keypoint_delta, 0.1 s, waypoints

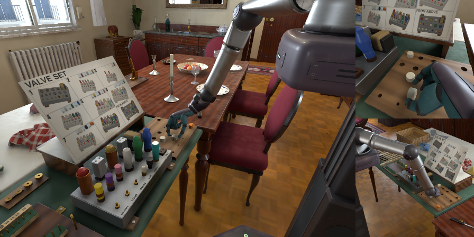R -5 508 762, -19 82 -54, -94 0 33, 20, tips 15 22 124, 15 72 126, 6 43 74, -10 40 66, -22 39 60. Base. Camera 558, 1 49 87, 100 -2 0

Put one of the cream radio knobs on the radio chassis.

R501512499495500502503500500t500500500i500500500m500501500r500500500l501500499 B500500499
